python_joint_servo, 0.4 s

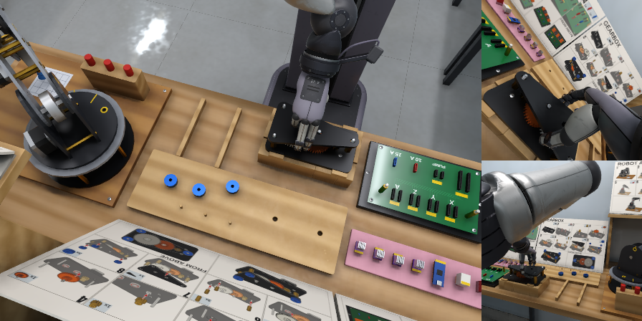R joints 114 25 51 120 -127 -61 108, 461 -10 87, 0 -2 -100, 100 1 0, 62, tips 13 3 105, 20 77 106, 6 79 105, -9 36 47. Torso joints 728. Base. Camera 809 -19 661, -39 -14 -91, -31 95 -2
arm.servo_j([1.987, 0.444, 0.890, 2.102, -2.213, -1.072, 1.884])
arm.gripper.move(0.062)
arm.move_thumb(0.013, 0.003, 0.105)
arm.move_index(0.020, 0.077, 0.106)
arm.move_middle(0.006, 0.079, 0.105)
arm.move_ring(-0.009, 0.036, 0.047)
torso.move(0.728)
base.move(0.000, 0.000, 0.000)

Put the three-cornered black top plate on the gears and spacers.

arm.servo_j([1.985, 0.443, 0.889, 2.102, -2.216, -1.071, 1.885])
arm.move_thumb(0.013, 0.002, 0.105)
arm.move_index(0.020, 0.078, 0.106)
arm.move_middle(0.006, 0.080, 0.105)
